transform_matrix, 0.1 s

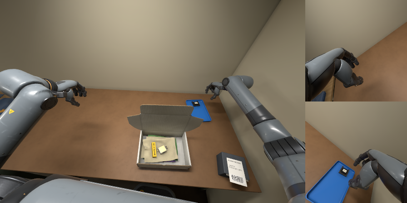R 726 -304 196, -2 13 -99, 97 26 1, 29, tips 17 15 123, 26 77 125, 6 44 75, -13 40 66. L 426 407 360, 8 1 -100, -99 -11 -8, 40, tips 17 -19 124, 26 -75 125, 6 -75 125, -15 -75 121. Base. Head 9 49. Camera 127 11 746, 65 10 -75, 15 -99 0
right matrix: -0.254 0.967 -0.025 0.726 0.958 0.255 0.131 -0.304 0.133 0.009 -0.991 0.196; gripper: 0.029; thumb: 0.017 0.015 0.123; index: 0.026 0.077 0.125; middle: 0.006 0.044 0.075; ring: -0.013 0.040 0.066
left matrix: 0.114 -0.990 0.080 0.426 -0.993 -0.113 0.012 0.407 -0.003 -0.081 -0.997 0.360; gripper: 0.040; thumb: 0.017 -0.019 0.124; index: 0.026 -0.075 0.125; middle: 0.006 -0.075 0.125; ring: -0.015 -0.075 0.121
base: 0.000 0.000 0.000
head: 0.151 0.852

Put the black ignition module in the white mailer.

right matrix: -0.157 0.986 0.054 0.762 0.978 0.148 0.144 -0.285 0.134 0.076 -0.988 0.202; index: 0.027 0.078 0.125
left matrix: 0.112 -0.991 0.080 0.426 -0.994 -0.111 0.010 0.407 -0.001 -0.080 -0.997 0.360; index: 0.026 -0.074 0.125
